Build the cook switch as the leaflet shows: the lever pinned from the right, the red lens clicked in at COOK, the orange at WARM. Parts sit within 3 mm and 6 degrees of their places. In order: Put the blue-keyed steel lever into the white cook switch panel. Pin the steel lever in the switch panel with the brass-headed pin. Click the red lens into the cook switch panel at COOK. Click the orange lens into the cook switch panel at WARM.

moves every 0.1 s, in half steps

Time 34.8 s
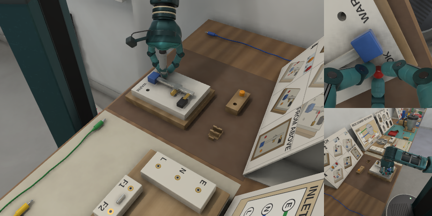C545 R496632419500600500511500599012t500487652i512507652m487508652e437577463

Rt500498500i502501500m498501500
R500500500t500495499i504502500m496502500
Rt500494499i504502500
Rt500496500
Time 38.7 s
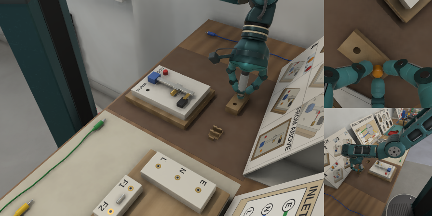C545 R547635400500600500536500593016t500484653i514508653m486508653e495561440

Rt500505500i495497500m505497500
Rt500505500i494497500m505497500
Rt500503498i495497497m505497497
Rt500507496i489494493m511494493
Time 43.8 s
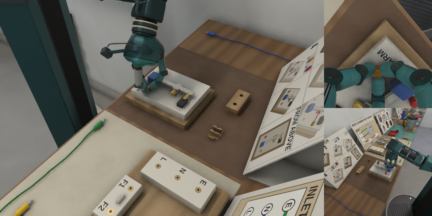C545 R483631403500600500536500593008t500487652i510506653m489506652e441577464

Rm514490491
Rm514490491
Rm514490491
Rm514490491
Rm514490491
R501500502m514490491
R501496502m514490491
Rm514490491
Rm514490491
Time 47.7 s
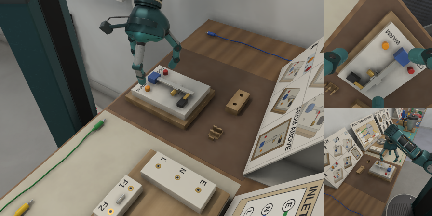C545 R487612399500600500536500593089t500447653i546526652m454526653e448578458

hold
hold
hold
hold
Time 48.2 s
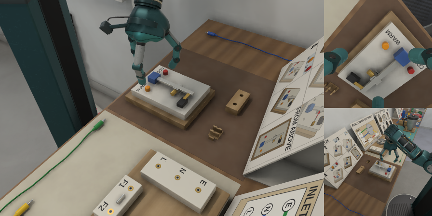C545 R487613399500600500536500593089t500447653i546526652m454527653e448578458

done
